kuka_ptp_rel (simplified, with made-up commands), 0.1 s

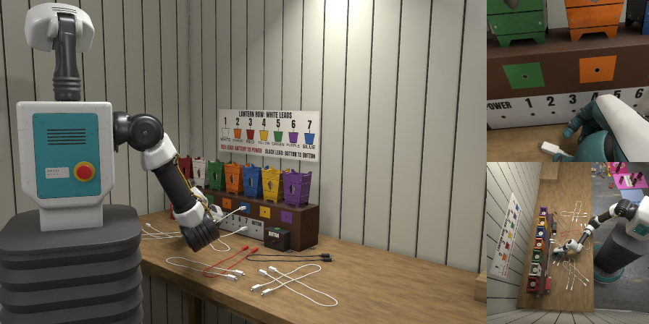R joints -1 28 94 -12 -56 108, 490 -469 38, 64 11 -76, 17 -99 0, 11, tips 16 29 125, 15 66 125, 6 43 74, -10 40 66, -22 39 59. Torso joints 415. Base. Camera -1156 -86 530, 94 -31 -14, -31 -95 0

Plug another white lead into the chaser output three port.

PTP_REL {A1 1.18, A2 -1.10, A3 -1.78, A4 -1.42, A5 0.18, A6 0.46}
GRIP(11.4)
